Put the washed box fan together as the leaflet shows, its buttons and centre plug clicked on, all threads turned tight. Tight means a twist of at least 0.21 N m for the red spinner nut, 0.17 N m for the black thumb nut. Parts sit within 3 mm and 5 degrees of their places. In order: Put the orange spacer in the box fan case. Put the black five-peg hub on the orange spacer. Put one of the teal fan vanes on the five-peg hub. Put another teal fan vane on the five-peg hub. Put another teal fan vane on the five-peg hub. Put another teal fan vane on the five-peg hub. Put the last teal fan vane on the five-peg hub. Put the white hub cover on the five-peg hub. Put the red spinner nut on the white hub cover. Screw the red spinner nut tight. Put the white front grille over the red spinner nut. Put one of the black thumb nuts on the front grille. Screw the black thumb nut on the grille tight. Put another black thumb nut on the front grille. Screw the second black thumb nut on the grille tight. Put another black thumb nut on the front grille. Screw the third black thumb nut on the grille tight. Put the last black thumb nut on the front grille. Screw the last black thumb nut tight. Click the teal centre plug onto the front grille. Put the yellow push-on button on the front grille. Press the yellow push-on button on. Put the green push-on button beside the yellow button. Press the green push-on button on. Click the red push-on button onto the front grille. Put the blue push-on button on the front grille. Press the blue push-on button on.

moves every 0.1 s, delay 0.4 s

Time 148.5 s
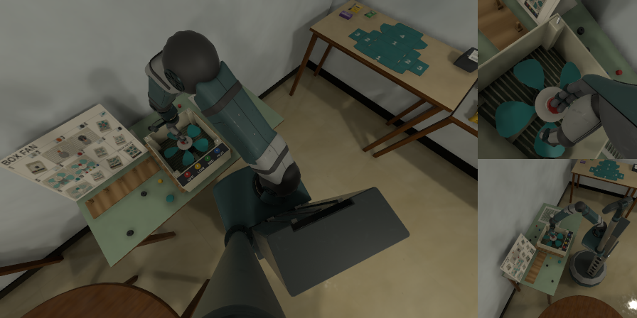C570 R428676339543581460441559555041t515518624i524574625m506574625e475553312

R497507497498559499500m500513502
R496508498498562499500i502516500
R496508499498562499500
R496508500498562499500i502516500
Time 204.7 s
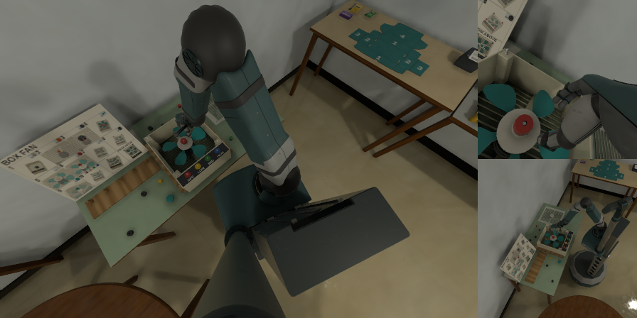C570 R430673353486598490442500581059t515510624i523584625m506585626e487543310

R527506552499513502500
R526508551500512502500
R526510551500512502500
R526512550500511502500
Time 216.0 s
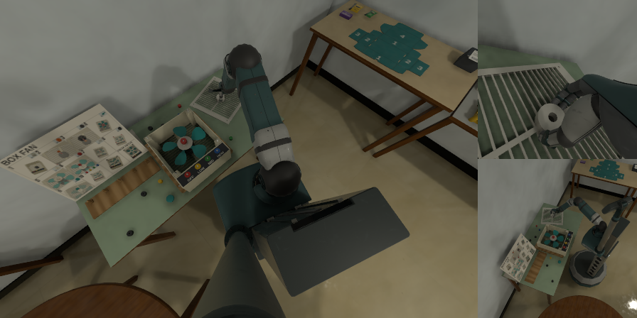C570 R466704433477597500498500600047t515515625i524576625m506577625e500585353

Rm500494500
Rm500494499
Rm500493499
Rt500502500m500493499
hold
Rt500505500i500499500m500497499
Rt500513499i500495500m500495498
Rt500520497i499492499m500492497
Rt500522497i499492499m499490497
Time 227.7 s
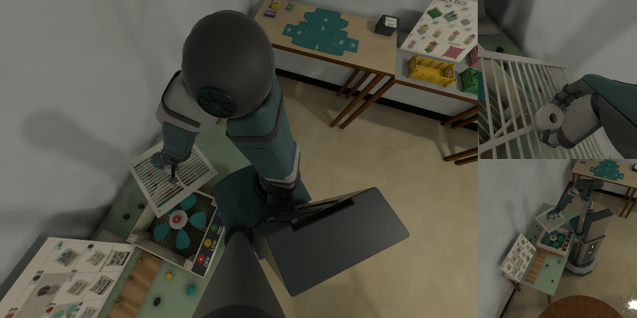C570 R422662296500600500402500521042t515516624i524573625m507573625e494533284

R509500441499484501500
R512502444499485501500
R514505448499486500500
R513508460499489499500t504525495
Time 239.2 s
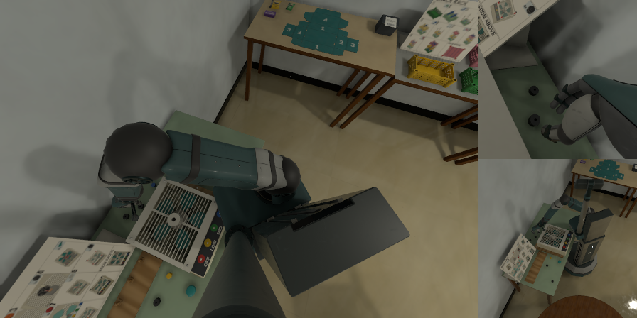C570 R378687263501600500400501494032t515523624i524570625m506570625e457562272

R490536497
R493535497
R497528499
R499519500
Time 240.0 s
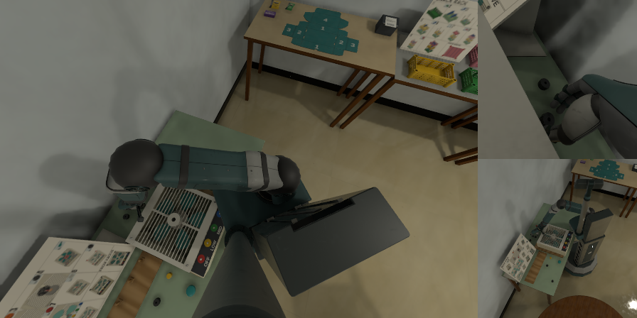C570 R374703262501600500400501494033t515523624i524571625m506571625e449576271

hold
Rt500505500i500496500
Rt500505500i500496500m500495500
Rt500504500i500496500m500495500
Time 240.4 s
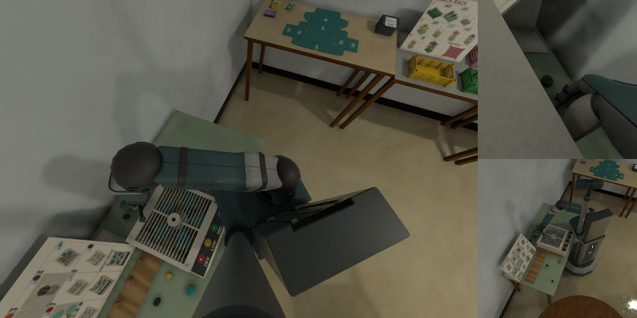C570 R374706262500600500400500494033t515523624i524571625m506571625e448577271

Rt500504500i500496500
Rt499500500i500495500m500501500
Ri500495500m500501500
Rt500505499i500499500m500497499
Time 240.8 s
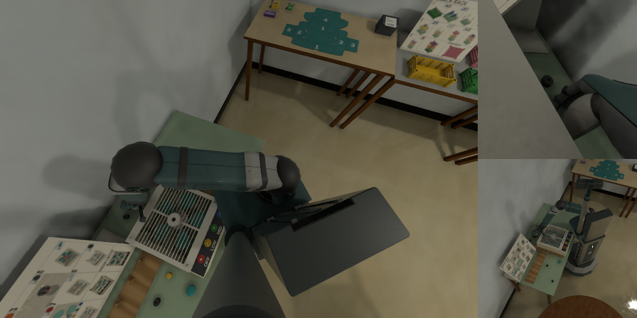C570 R374706262500600500400500494021t516528625i524565625m506564625e448577271

Rt501512497i499498499m500494498
R500499500t502512497
R500492500t502512497i499496498
R500485500m500494498
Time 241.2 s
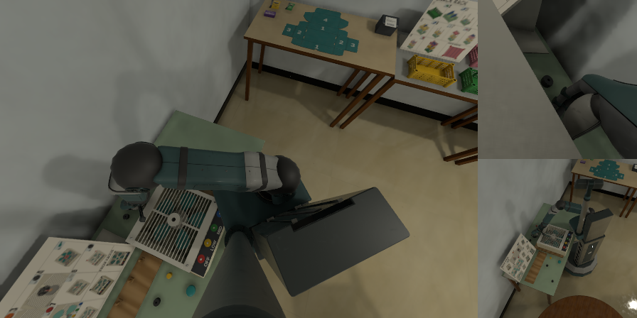C570 R374706262500600500400500494020t515528625i524561626m506564625e448577271

R500482500i499495498
R500484500t500512497
R500490500
hold
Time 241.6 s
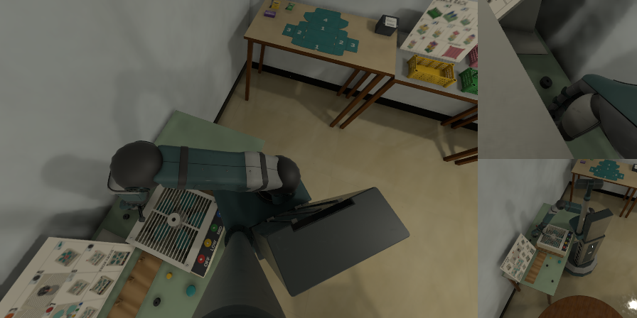C570 R374704262500600500400500494017t516531624i524562625m506563625e448576271

Rm499493497
Rt501513496
R501498501i499494498
R507488505t501514496
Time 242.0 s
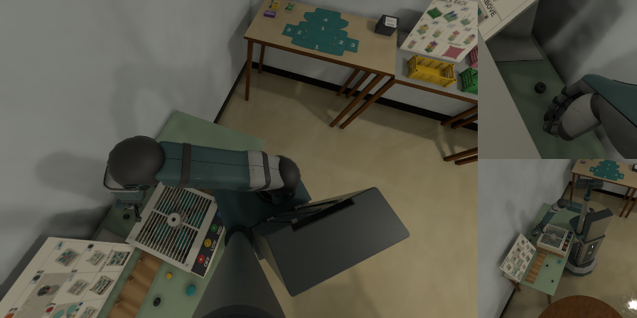C570 R374698262500600500400500494017t516531624i523562625m507563625e450572271

R514477509500501500500
R521465514500502500500
R526457518500503500500t501515495m500492497
R529455520500504500500
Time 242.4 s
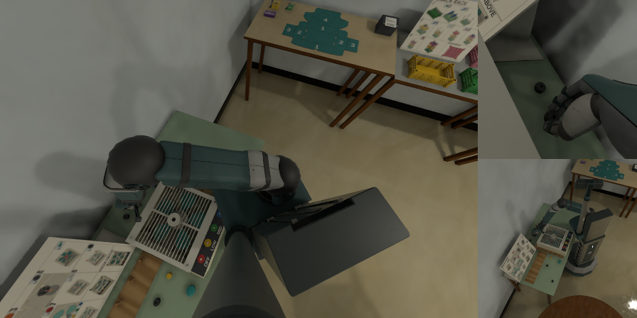C570 R375698262500600500400500494016t516531624i523562625m506563625e451571271

R532456521500504499500
R535462524500505499500i499493498
R539469527500506499500
R543482530500507499500
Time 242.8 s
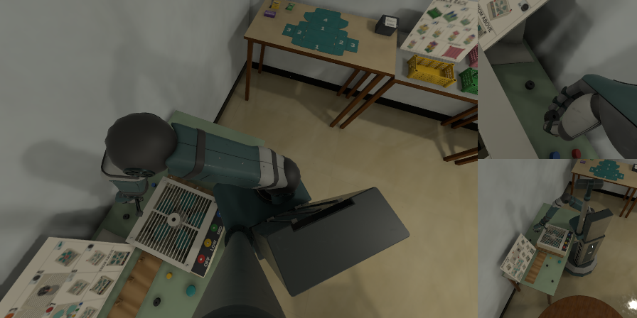C570 R384682269499600500400499497016t516531624i523562625m506563625e459558274

R544494530500508499500
R535505525500507499500
R523511517500504499500
R511509509
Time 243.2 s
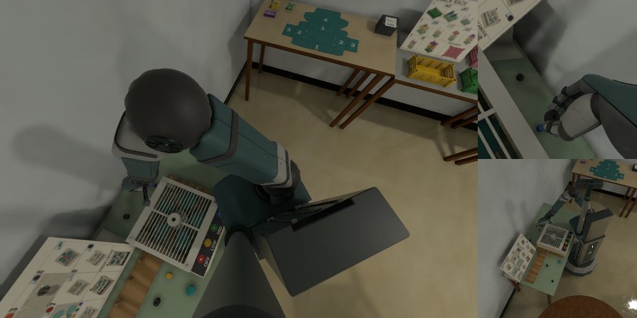C570 R399668279500600500400500505016t516531624i523562625m506563625e475543278

hold
R501500502500500500500
hold
R500501501
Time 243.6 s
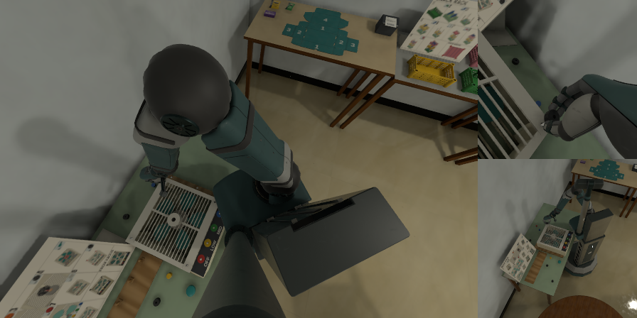C570 R412670287500600500401500513016t516531624i523562625m506563625e482539282

R499504500500500500500
R499507500
R499508500
R500506501
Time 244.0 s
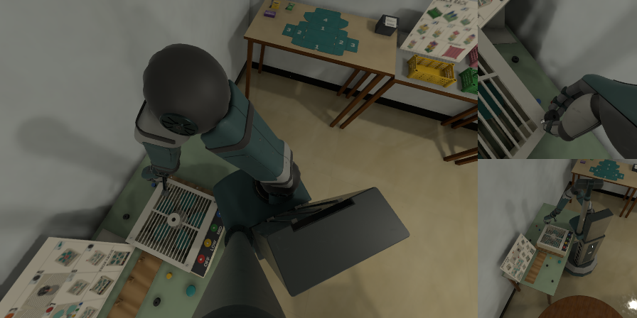C570 R412670288500600500401500513016t516531624i523562625m506563625e482539282

R500505500
R500505500
R500505500
R500504500
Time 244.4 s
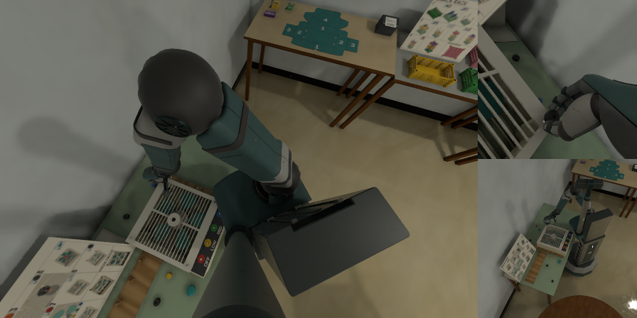C570 R412673288500600500401500513016t516531624i523562625m506563625e479541283

R500502500
hold
hold
R500498500t501519494i499492498m500490496
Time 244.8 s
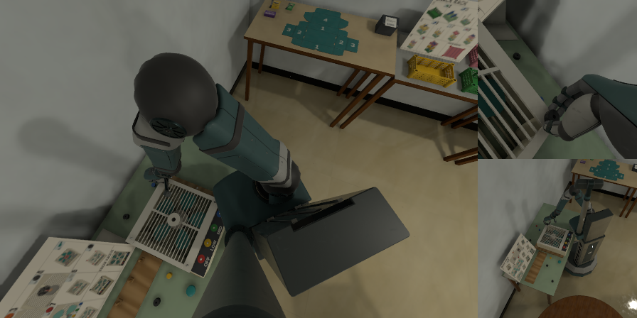C570 R412675288500600500401500513016t516531624i523562625m506563625e477542283

Rt502530488i498486495m499485493
R500499500t503535484i498484494m499482491
R500501500t502527490i498488496m499486494
Rt500509497i499496499m500495498
Rt500498500i499502500m500501500
Rt500496500i500504500m501504500
Rt500495500i500506500m501505500
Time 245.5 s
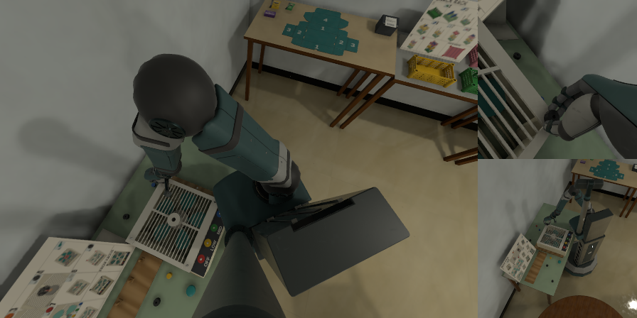C570 R412675288500600500401500513015t516532624i524561625m506562625e477542283

Rt500494500i500507500m501507500
Ri500505500m500505500
Rt500498500m500502500
R500499500
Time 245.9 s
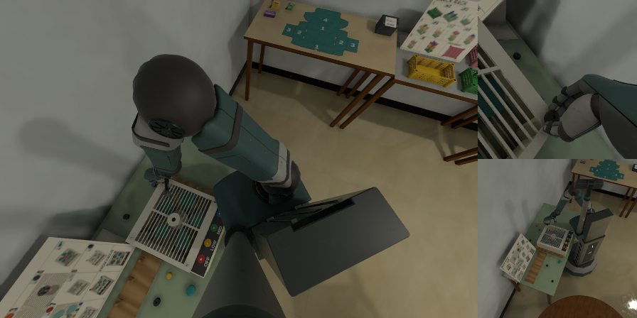C570 R411675288500600500401500513020t516529624i524563625m506564625e477542283

R500493500502498499500
R499488500504494498500t500494500i500506500m500506500
R498487499510484495500
R498491498516472491500
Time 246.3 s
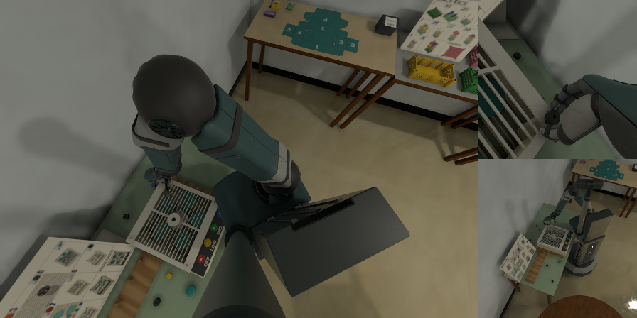C570 R412676288500600500401500513031t515524624i524570625m507570625e477543283

R497493496522461488500
R498494496524454486500
R499494497524451486500
R500494497522449487500
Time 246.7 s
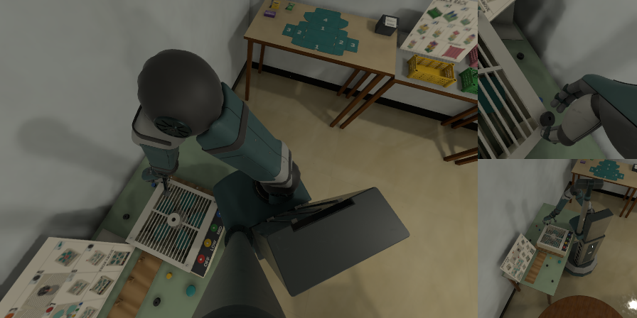C570 R411672288503600507400503502039t515520624i524574625m507574625e479540282

R500495497520448487500
R501495498519447487500
R501496500517446487500
R501496502515445487500
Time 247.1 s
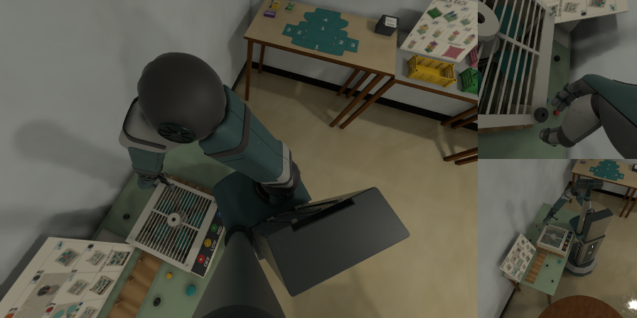C570 R411669288505590543420529448043t515518624i524576625m507576625e480540280

R500496504512445487500
R498496505510445487500
R497500506507447488500
R497504506504450488500
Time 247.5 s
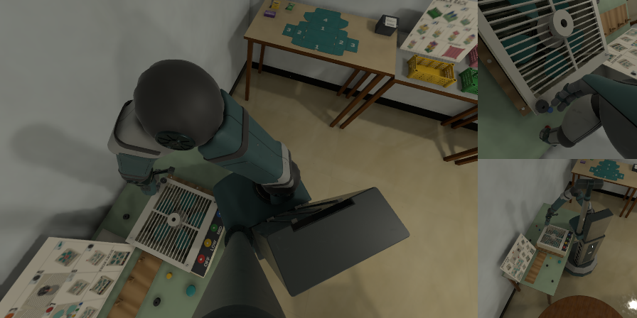C570 R410666288478576561483558421043t515518624i524576625m507576625e480540278

R497505505502461491500
R497505504501473494500
R499509502500486497500
R500513501500499499500
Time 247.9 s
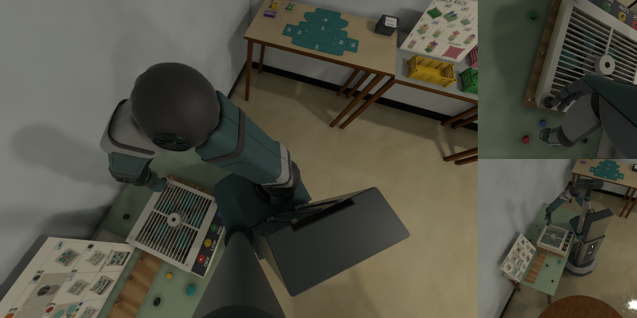C570 R408665289448575542552566445043t515518624i524576625m507576625e478541278

R501510502500524500500
R501506503500547500500m500503501
R502505504500559500500i501505501m500505502
R502505504500561501500i501507502m500507503
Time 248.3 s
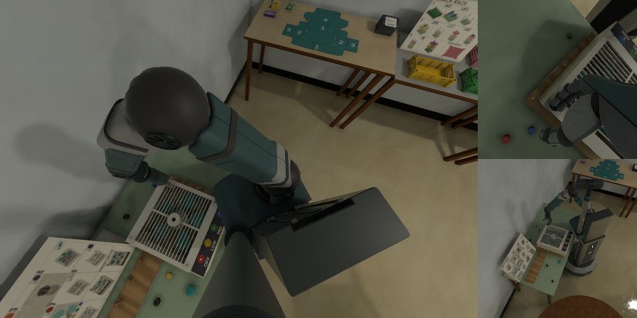C570 R407668290443580519576560474043t515518624i524576625m507576625e474544280

R503505503500562501500i501507502m500507503
R504505503500562500500i501508502m500508503
R504506502500562500500i501509501m500509502
R505506501500562501500i502510501m500509503
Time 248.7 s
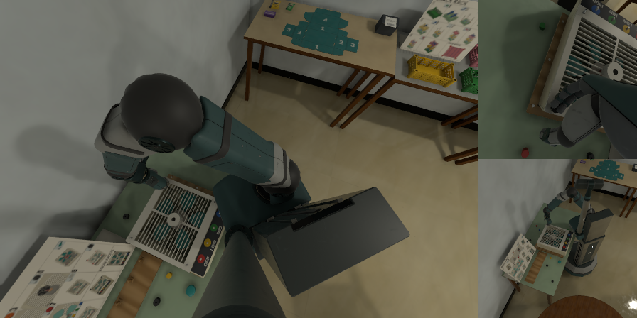C570 R409669292462580546552560439039t515518624i523572624m506572623e471546279

R505506500500562501500i502511501m499510503
R504506500500562500500i502511501m499510503
R504506498500562499500i502512501m499511503
R503507497500562499500i502512501
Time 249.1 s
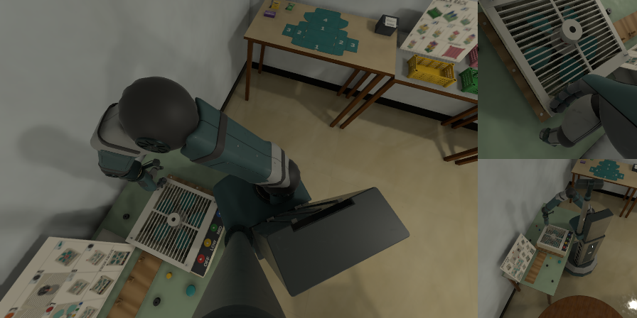C570 R412669292512580559485560422039t515518624i523572625m507573624e469548281

R502507497500562499500i502513501m499512502
R502507497500562499500
R500507496500562499500i502514501m499513502
R500507496500562499500i502515501
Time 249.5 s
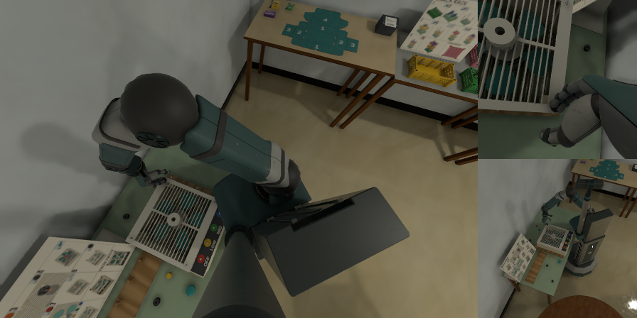C570 R415669290553580529430560462040t515518624i524573625m506573625e469548283

R499507497500562499500m499514503
R498507497500562499500i502516501
R497507498499562499500
R496507499499562499500i502517500m500515503
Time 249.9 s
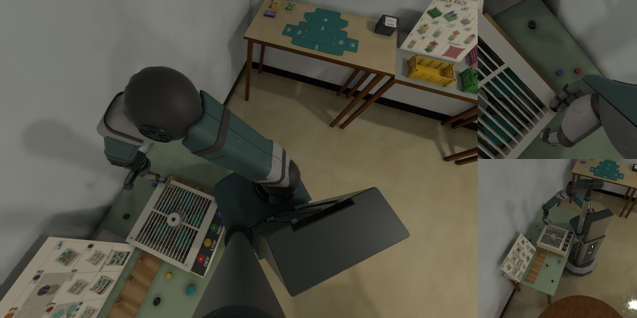C570 R415669286555580477426560530040t515518624i524573625m506574625e470547284

R496507500499562498500i502517500
R496507501499558498500i502518500m500515503
R498507501500538499500m500515503
Ri503518500
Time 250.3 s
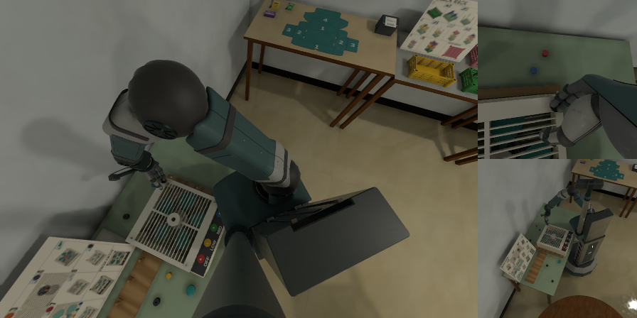C570 R412669284517580443476560577041t515518624i523573625m506574625e473545284

Rm500516502
hold
R501508500500505500500m501516502
R500508501500525500500i503518500
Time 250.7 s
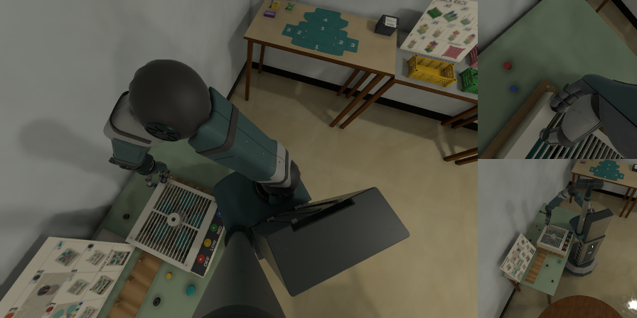C570 R409669284473580446535560572042t515518624i523575625m506575625e474544283

R498508503500547500500
R498508504500559500500
R499507504500558500500
R500500503500538500500i503518500m501516502
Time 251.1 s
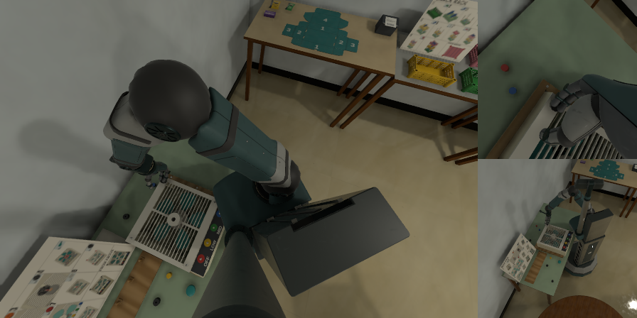C570 R408669284471580447538560570042t515518624i523575625m506575625e474544283

R501493501500511500500
R502493499500479500500m500512501
R503497497500454500500i501507500m500504500
R503500496500442500500i499494500m500498500
